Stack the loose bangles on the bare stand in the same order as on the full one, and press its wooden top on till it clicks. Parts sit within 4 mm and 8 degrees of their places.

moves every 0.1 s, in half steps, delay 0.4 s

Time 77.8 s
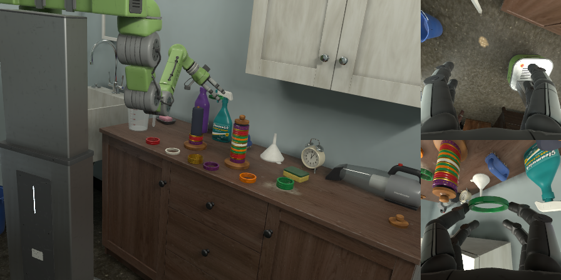C518 R514587691575564518477500597066t518456647i518538647m482530646r482469646e456585614 L318646692500600500592500461126t518574647i518426647m482426647r482574647e346597621

R479530520t500503500i500495500r500501500
R493514505t500504500i500494500m500498500r500502500
Rt500505500i500493500m500497500r500503500
hold
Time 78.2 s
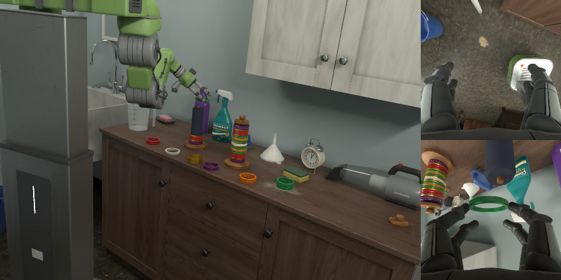C518 R500595706575564518476501597066t518456647i518538647m482531646r482467646e449582621 L318646692500600500592500461126t518574647i518426647m482426647r482574647e346597621

Rt500504500i500494499m500499500r500501500
Rt500503500i500495499m500501500r500499500
Rm500502500r500498500
Rt500502500
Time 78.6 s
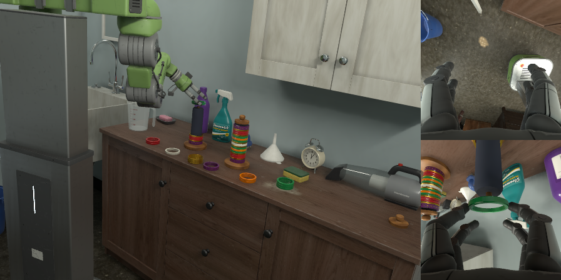C518 R497600709575564519475500597066t518456647i518538647m482531646r482468646e448582623 L318646692500600500592500461126t518574647i518426647m482426647r482574647e346597621

Ri500496499
Ri500496500
hold
Rt500503500i500495500
R503500495
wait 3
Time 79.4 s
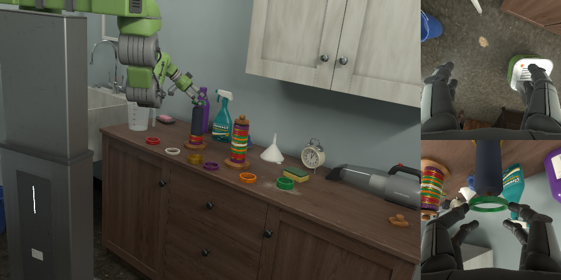C518 R497599708574564519475500597066t518456647i518538647m482531646r482468646e448582622 L318646692500600500592500461126t518574647i518426647m482426647r482574647e346597621

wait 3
R500510498
R500522500
R500534500
R500542498
R499556496
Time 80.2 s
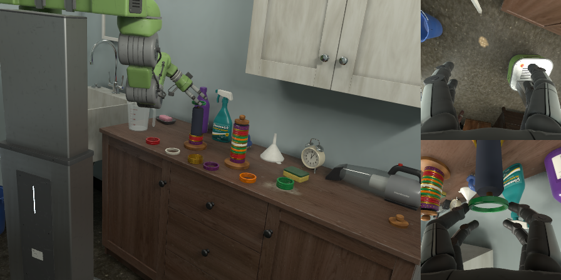C518 R497600708574564519475500597066t518456647i518538647m482531646r482468646e448582622 L318646692500600500592500461126t518574647i518426647m482426647r482574647e346597621

R501568496
R501588496
R502602498
R500596498
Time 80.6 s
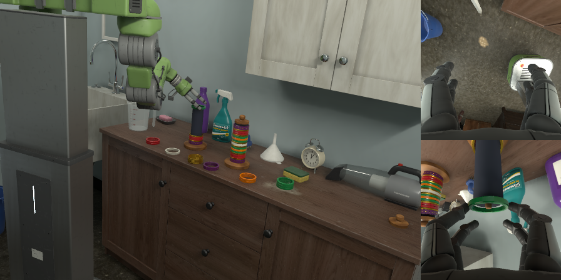C518 R497606709574564519475500597066t518456647i518538647m482531646r482468646e448584622 L318646692500600500592500461126t518574647i518426647m482426647r482574647e346597621

R500580498
R499556496
R501534496
R502514498
